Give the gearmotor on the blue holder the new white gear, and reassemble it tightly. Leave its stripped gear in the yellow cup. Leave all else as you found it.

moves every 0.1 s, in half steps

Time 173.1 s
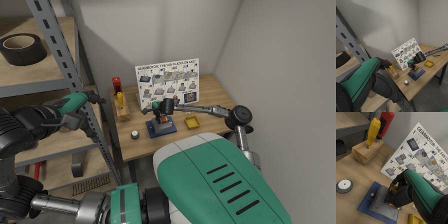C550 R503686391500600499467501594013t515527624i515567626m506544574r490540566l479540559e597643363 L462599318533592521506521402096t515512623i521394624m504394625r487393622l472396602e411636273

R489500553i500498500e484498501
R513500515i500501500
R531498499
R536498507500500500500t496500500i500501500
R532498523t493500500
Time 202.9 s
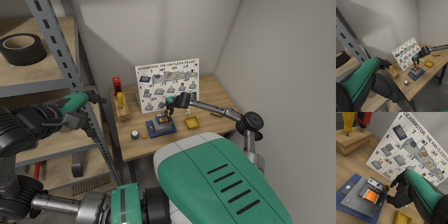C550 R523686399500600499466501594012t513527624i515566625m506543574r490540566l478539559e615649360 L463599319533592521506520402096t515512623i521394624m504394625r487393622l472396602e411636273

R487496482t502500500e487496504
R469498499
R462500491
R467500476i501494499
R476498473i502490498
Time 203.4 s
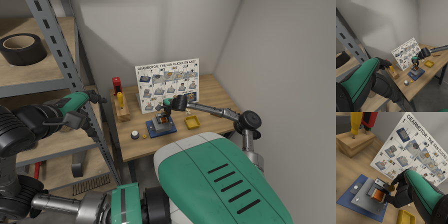C550 R518686396500600499467501594016t515528624i514574626m506543574r490540566l478539559e611649361 L463599319533592521506520402096t515512623i521394624m504394625r488393622l472396602e411636272

R474498516i502488498
R473498562i501489498
R490500555i500498500
R513502518i499502501
R530500500i499504501
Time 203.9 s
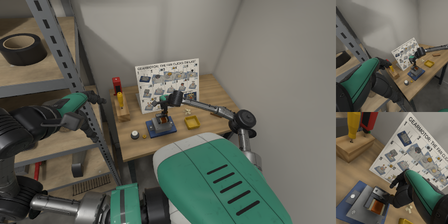C550 R514686402500600499466501594011t519527624i516564625m506543574r490540566l478539559e606649362 L462599318533592521506521402096t515512623i521394624m504394625r488393622l472396602e411636272

R536500507
R532500523t493500501e520496495
R526500525
R529500484t491509499
R530500440t495511498
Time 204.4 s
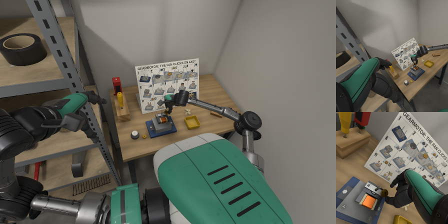C550 R521686403500600499466501594015t514525625i515566626m506543574r490540566l478539559e612649360 L463599318533592521506521402096t515512623i521394624m504394625r488393622l472396602e411636273

R511500447t499504499
R489496483t502500500
R483498502t503498500
Ri501497499
hold
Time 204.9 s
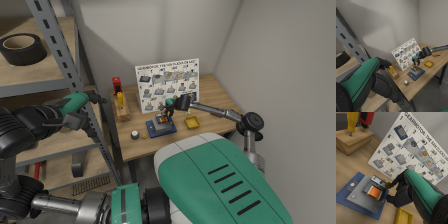C550 R522686397500600499467501594014t514528624i514569626m506543574r490540566l478539559e614649360 L463599318533592521505521402096t515512623i521394624m504394625r487393622l472396602e412636273

Rt501500500i501496499
R493498495i501495499
R482498492
R471498486i501494499
R469498474i502492499
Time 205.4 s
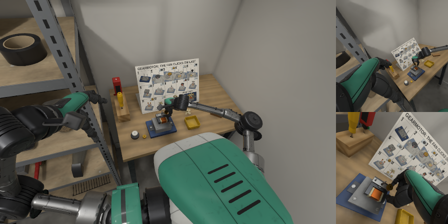C550 R520686397500600499467501594015t515527624i514572626m506543574r490540566l478539559e612649361 L463599318533592521506521402096t515512623i521394624m504394625r488393622l472396602e411636273

R475498469i502489498
R474498510i502487498e476492506
R472498561i501488498e461492508
R489500559i500499500
R512502519i499504501
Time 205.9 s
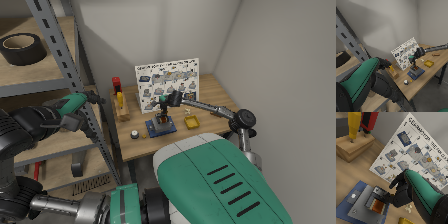C550 R513686402501600499466501594010t516527624i516560624m506543574r490540566l478539559e605648362 L462599318533592522506521402096t515512623i521394624m504394625r487393622l472396602e411636272

R530500500i499506501
R535500506t496500500
R532500520t493499500
R527502527t492501500
R532502490t491507499
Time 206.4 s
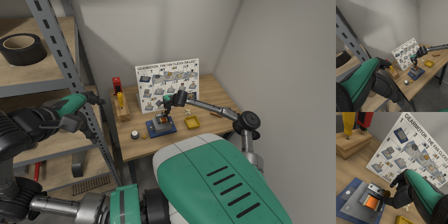C550 R519686404500600499466501594022t518518626i515566625m506543574r490540566l478539559e610649361 L462599317533592522506521402096t515512623i521394624m504394625r488393622l472396602e411636272

R532500443t493512498
R514498444t497506499
R488496478t501501500
R470498497e473492509
R462500491e470490509
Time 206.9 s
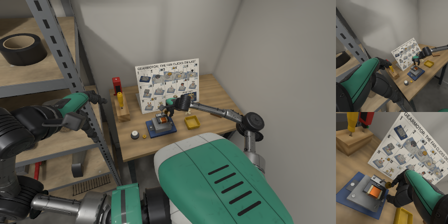C550 R522686397500600499467501594014t514528624i514571626m506543574r490540566l478539559e613649360 L463599318533592521505521402096t515512623i521394624m504394625r488393622l472396602e411636273

R466500477t501499500i501495499
R473500470i502491499
R474500510i502489499
R472500561i501489498
R489500559i500498500
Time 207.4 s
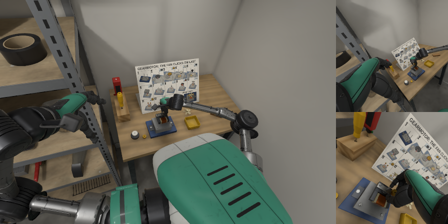C550 R514686399500600499466501594011t515527624i516564625m506543574r490540566l478539559e606649362 L462599317533592522506521402096t515512623i521394624m504394625r488393622l472396602e411636272

R510500520i499502500
R528498501
R535498506
R533500521t494502499i500501500
R527500527t492504499
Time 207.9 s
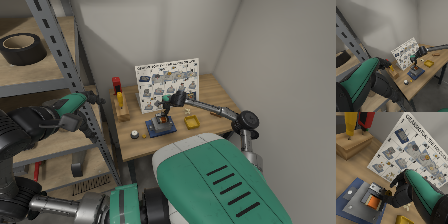C550 R518686402500600499466501594019t521520625i515565625m506543574r490540566l478539559e610649361 L462599317533592522506521402096t515512623i521394624m504394625r487393622l472396602e411636272

R529500490t492509498e526496493
R531500442t495512498e545494486
R513500443t500504499
R488498478t502500500
R470498497t503498501
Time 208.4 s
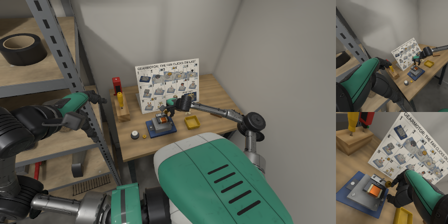C550 R523686397500600500467501594012t513529623i514569626m506543574r490540566l478539559e615649360 L463599318533592521505521402096t515512623i521394624m504394625r488393622l472396602e411636273

R462500491
R466500477i501495500
R474500472i501491499
R475498512i501489498
R472498561i501488498
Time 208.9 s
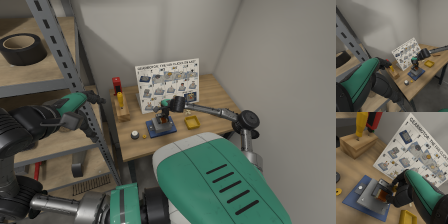C550 R515686395500600499466501594012t515527624i515566625m506543574r490540566l478539559e608649361 L462599318533592521506521402096t515512623i521394624m504394625r488393622l472396602e411636272

R487500557i500497500
R510502520i500502501
R530500500
R537498505i500503500e531496493
R532500520t493500500e524494494
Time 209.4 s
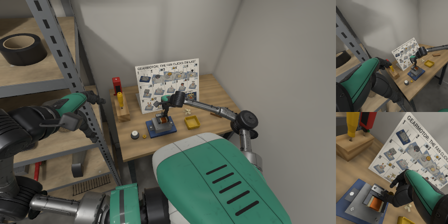C550 R517686402500600499466501594014t522525625i515565626m506543574r490540566l478539559e609649361 L462599318533592521506521402096t515512623i521394624m504394625r487393622l472396602e411636272

R526500528t492502499
R529502490t491508498
R531500442t494512498
R514500444t499505499
R491498481t502501500
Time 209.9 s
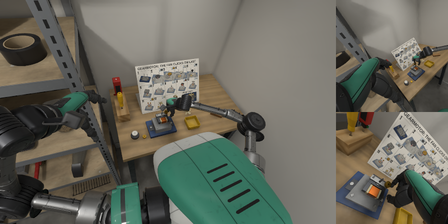C550 R523686397500600500466500594012t512529624i515568626m506543574r490540566l478539559e616649359 L463599318533592521506521402096t515512623i521394624m504394625r488393622l472396602e411636273

R483498502t503498501
Ri501496500
Ri501496499
Ri501495499
R495500494i501495499
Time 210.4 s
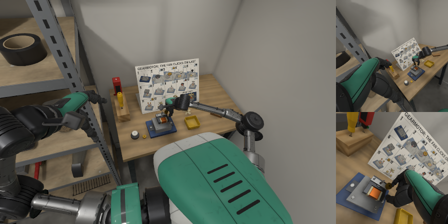C550 R522686397500600499467501594014t515527625i514569626m506543574r490540566l478539559e614649360 L463599318533592521506521402096t515512623i521394624m504394625r487393622l472396602e411636273

R483500491
R471498486i501494499
R467498476
R475500469i502489498
R476500506i502487498
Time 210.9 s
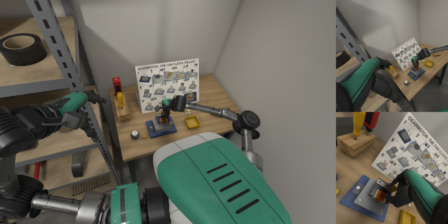C550 R516686394500600499466501594015t515527625i515572626m506543574r490540566l478539559e610649361 L462599318533592521506521402096t515512623i521394624m504394625r487393622l472396602e411636273

R472500558i502487498e461494508
R486500559i500497500
R509500522i499504501
R527500500i499506501
R534498504t497501499
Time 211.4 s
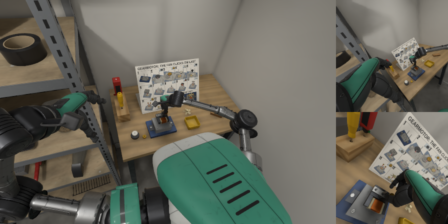C550 R515686402500600499466501594011t520527625i515564625m506543574r490540566l478539559e607649362 L462599318533592521506521402096t515512623i521394624m504394625r487393622l472396602e411636272

R532500520t494500499
R527500530
R530500494t492508499
R534500445t493513498
R516500440t498506499
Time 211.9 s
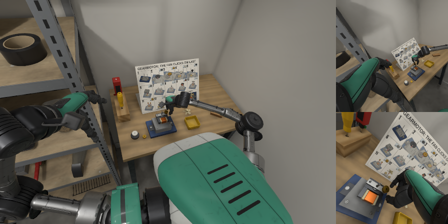C550 R523686399500600499466501594012t513527624i515566625m506543574r490540566l478539559e615650360 L463599318533592521506521402096t515512623i521394624m504394625r487393622l472396602e411636272

R490496477t501501500
R470498497t503498501
R462498494e468490510
R466500477i501495499
R475498469i502492499
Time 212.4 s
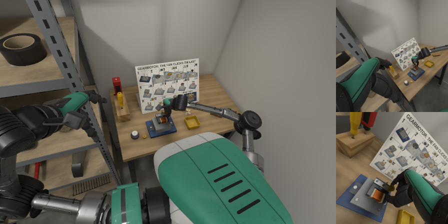C550 R518686396500600499467501594016t515527625i514574626m506543574r490540566l478539559e611648361 L463599319533592521506520402096t515512623i521394624m504394625r488393622l472396602e411636273

R474498504i501489498
R472498558i501488498
R486502559i500497499
R507502523i500502501
R527500503
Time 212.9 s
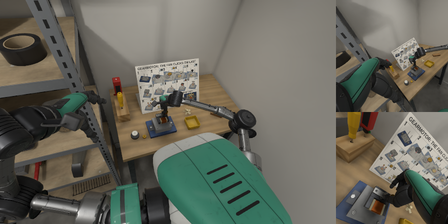C550 R514686402500600499466501594012t518527625i516564625m506543574r490540566l478539559e606649362 L462599318533592521506521402096t515512623i521394624m504394625r487393622l472396602e411636273

R535498506t497501499
R533500519t493500499
R526500528t492503499
R529500496t492508499e527494491
R531500445t494512498e542492486
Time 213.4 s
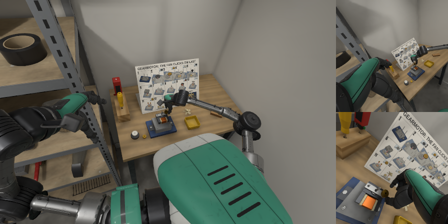C550 R521686403500600499466501594015t514524625i515566626m506543574r490540566l478539559e612649360 L463599318533592521506521402096t515512623i521394624m504394625r487393622l472396602e411636272

R516498440t499505499
R491498476t501500500
R473498497t503498501
R464502493
R467502479i501495498
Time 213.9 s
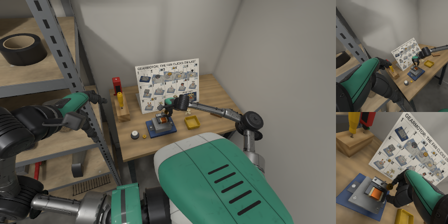C550 R520686397500600499467501594016t515527624i514573627m506543574r490540566l478539559e612649360 L463599318533592521506521402096t515512623i521394624m504394625r488393622l472396602e411636272

R476500471i501491498
R478498506i501490498
R473498560i500492499
R486500562i500499500
R507502523i500502501
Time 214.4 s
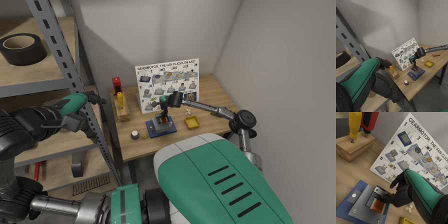C550 R513686402500600499466501594011t516527625i515563625m506543574r490540566l478539559e605649362 L463599318533592521506521402096t515512623i521394624m504394625r487393622l472396602e411636272

R527500503
R535500503
R533500519t493500500
R528500528t492499500e517494495
R534500496t487499500
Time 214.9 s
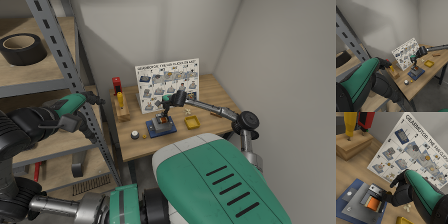C550 R517686403500600499466501594015t530524625i516566626m506543574r490540566l478539559e609649361 L462599317533592522506521402096t515512623i521394624m504394625r488393622l472396602e411636272

R546500447t484503499
R534500448t483504499
R498498480t494503499
R480498502t500501500i500499499
R483500502
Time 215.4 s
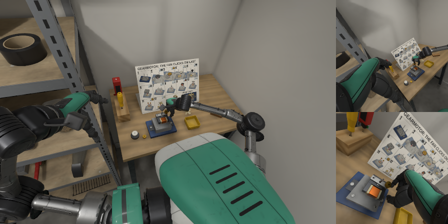C550 R522686397500600499467501594013t512527624i515567626m506543574r490540566l478539559e614649360 L463599318533592521505521402096t515512623i521394624m504394625r488393622l472396602e412636272

hold
Rt501500500
R492498494t501500500
R481498491
R468498486
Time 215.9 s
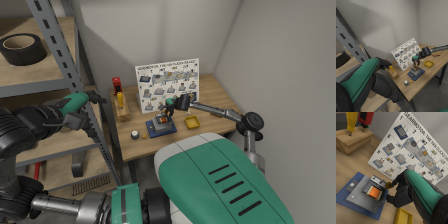C550 R522686397501600499467501595013t515528624i515568625m506543574r490540566l478539559e613649360 L463599318533592521505521402096t515512623i521394624m504394625r487393622l472396602e411636272

R463498474
R472500469i501492499
R476498506i501489499
R472498558i501490499e464494508
R486500559i500498500
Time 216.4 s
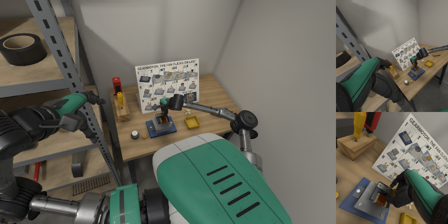C550 R514686399500600499466501594011t515528624i515564625m506543574r490540566l478539559e606649362 L462599317533592522506521402096t515512623i521394624m504394625r488393622l472396602e411636272

R509502524i500502500
R527500503
R535500503
R535500517t493500500
R528500528t492499500
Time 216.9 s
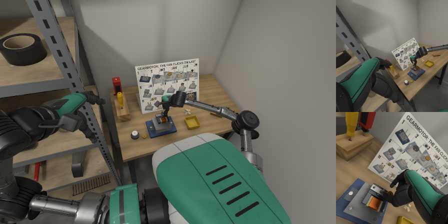C550 R517686402500600499466501594012t527527624i515566625m506543574r490540566l478539559e609649361 L462599317533592522506521402096t515512623i521394624m504394625r488393622l472396602e411636272

R536502495t488500500
R546502447t484503500
R534500448t483504499
R497498479t494502499
R470498497t500501500e477490507
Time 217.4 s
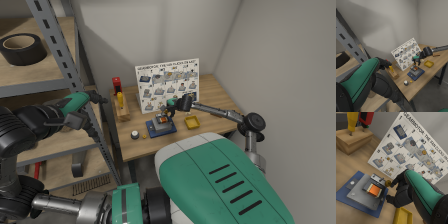C550 R523686397500600499467501594013t513527624i515567625m506543574r490540566l478539559e615650360 L464599318533592521505521402096t515512623i521394624m504394625r488393622l472396602e412636273

R461500493
R464498479
R473500468t501500500i501493499
R476498506i501490499
R472500558i501489499
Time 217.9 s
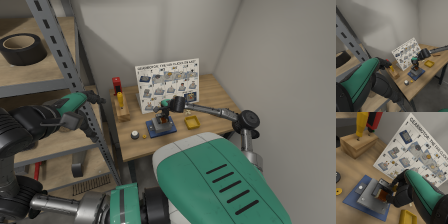C550 R515686395500600499466501594013t514528624i515567625m506543574r490540566l478539559e608648361 L462599318533592521506521402096t515512623i521394624m504394625r488393622l472396602e411636272

R487500560i500497500
R509502522i500501500
R528500501
R537500505
R533500519t494500500
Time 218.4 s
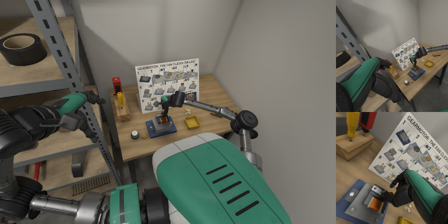C550 R516686402500600499466501594011t524528624i515565625m506543574r490540566l478539559e608649361 L462599318533592521506521402096t515512623i521394624m504394625r487393622l472396602e411636272

R528500528t492499500i500501500
R536500495t488500500e530494491
R548500448t484503500e549494485
R534500448t483504500
R498500477t494502499
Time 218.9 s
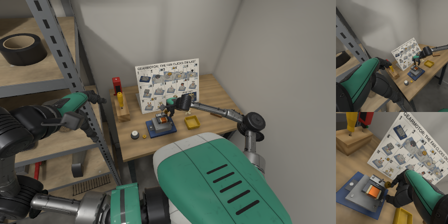C550 R524686397500600500467500594013t514527625i515567625m506543574r490540566l478539559e616649359 L463599318533592521505521402096t515512623i521394624m504394625r488393622l472396602e411636273

R482500501t500501500
hold
Rt502500500i500498500
hold
Rt501498500i501500500
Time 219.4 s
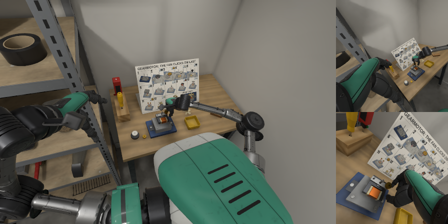C550 R522686397500600499467501594012t514528624i515567626m506543574r490540566l478539559e614649360 L463599318533592521505521402096t515512623i521394624m504394625r487393622l472396602e411636273

R489500497500506500500t501497500i501502500
R487500498500516500500
R486500499500526500500t500498500
R490500501500532500500
R493498504500538500500i500498499
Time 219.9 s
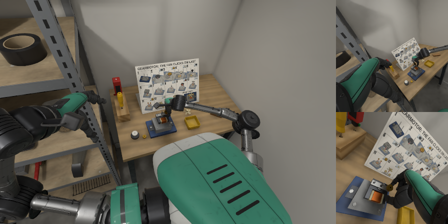C550 R520686398500600499483501599017t515525624i515571626m506543574r490540566l478539559e609648361 L462599318533592521506521402096t515512623i521394624m504394625r488393622l472396602e411636272

R494498505500538500500
R493500504500538500500e460488507
R493500504500536500500
R494498503501530499500
R497500503500522497500
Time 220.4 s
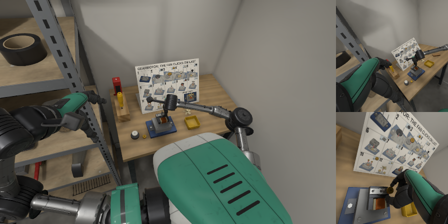C550 R518686399500600499515501599017t515524624i515569625m506543574r490540566l478539559e599647363 L462599318533592521506521402096t515512623i521394624m504394625r487393622l472396602e411636273

R499500501500512500500
hold
R501500499500500500500
hold
Rt500502500
Rt500505500i500497500
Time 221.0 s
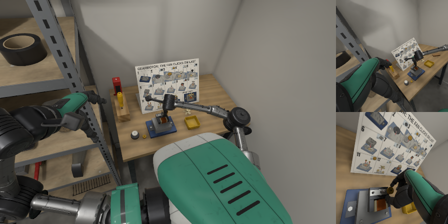C550 R518686399500600499520501598016t515525624i515569625m506543574r490540566l478539559e598647363 L462599318533592521506521402096t515512623i521394624m504394625r488393622l472396602e411636273

hold
Rt500505500
Rt500504500i500497500
Rt500504500i500497500
Rt500504500i500497500
Rt500500499i500501500
Rt500504498i500496499
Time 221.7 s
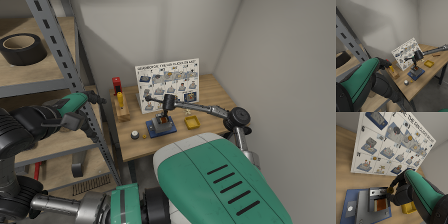C550 R518686399500600499520501598008t515531624i516565625m506543574r490540566l478539559e598647363 L462599318533592521506521402096t515512623i521394624m504394625r488393622l472396602e411636273

Rt501509497i501491498m500500497r500500497l501500498
Rt501513497i501488497
Rt501512497m500500497l501501497
R500498500t501512497m500500497r500500497l501500497
Rm500500497
Rm500500497r500500497l500500498
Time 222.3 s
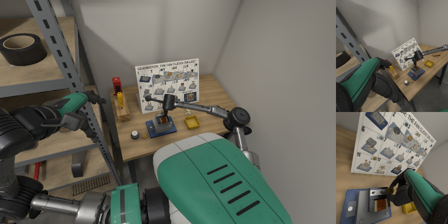C550 R518686399500600499520501598006t515533624i515563625m507543569r490540561l479539555e598647363 L462599318533592521506521402096t515512623i521394624m504394625r488393622l472396602e411636273

Rm500500497r500500497l500500498
R500500500500494500500
R500500500500484500500m500500497r500501497l500501498
R500498500500472500500
R501498501500466500500
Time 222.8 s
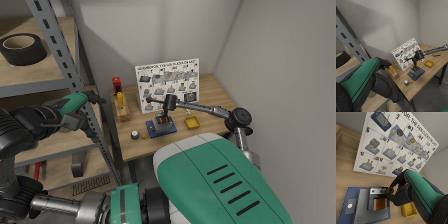C550 R518686399501600499510501600005t515533624i515564625m507544565r491541558l479540553e600647363 L462599318533592521506521402096t515512623i521394624m504394625r487393622l472396602e411636273

R501498501500462500500i502489497m500501498r499501499l500501499
R500498500501462501500
R500498500500462503500
R500498500499462501500t498512496m500501499r500501499l500501499e531500493
R500496500500460500500
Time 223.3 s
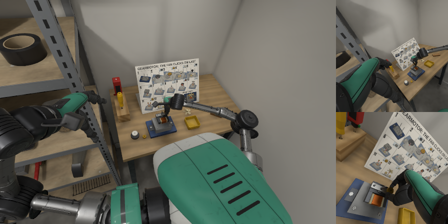C550 R518686399500600499477501597006t519533624i515563625m507545563r490542557l478542552e608648361 L463599318533592521506521402096t515512623i521394624m504394625r488393622l472396602e411636273

R500494500501460501500t495512496r500501499
R501494501501462501500
R503494503499462501500
R504492502499464501500
R504492502500464500500
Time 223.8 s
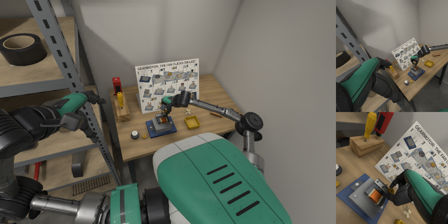C550 R518685399500600499445501583004t515534624i516562625m507545563r490543556l478542551e614650360 L462599318533592521506521402096t515512623i521394624m504394625r488393622l472396602e411636272

R503496503500470500500
R503496503500480500500t500511497i501489497r500501500
R503490503500490500500
R503482503
R501474501t501508498i501493498
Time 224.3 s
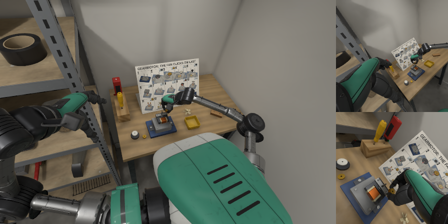C550 R518683399501600499432501573004t513535624i515562625m507545563r490543556l478542551e616650359 L463599318533592521506521402096t515512623i521394624m504394625r487393622l472396602e411636272

R500466500t501504499i501496499e497480500
R500472497m500499502r500499501l501499501
R500484497r500499502l501499502
Rm500499503
hold
